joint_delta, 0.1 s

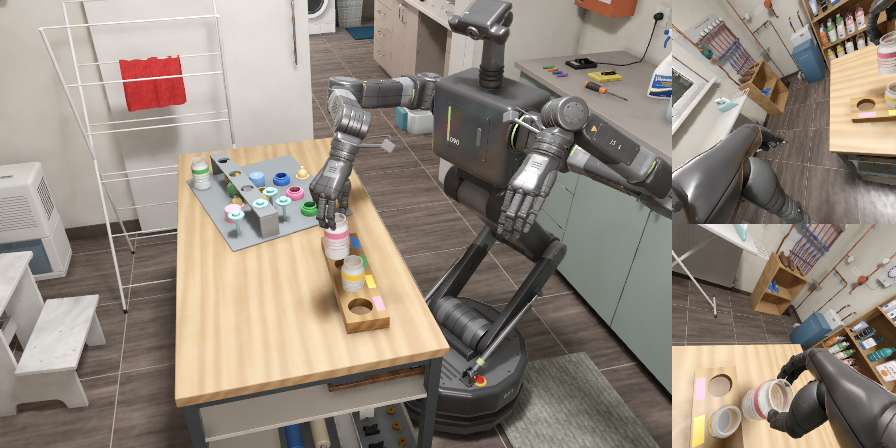R joints 104 2 -86 63 -105 70 -141, 597 94 249, -1 -1 -100, 91 41 -1, 40, tips 15 17 124, 24 72 125, 7 72 125, -10 42 56, -22 42 51. L joints 97 88 -53 125 85 -99 48, 350 398 317, 0 0 -100, -97 -25 0, 96, tips 15 12 123, 21 -106 124, 4 -106 125, -13 -107 122, -28 -104 102. Torso joints 274. Base. Camera 1201 979 950, -47 -69 -55, -82 57 -2

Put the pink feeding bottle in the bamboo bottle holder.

R479405504399510460434485t502522495i499490498m500487496r500499501l501500500 L500499500500500499501500
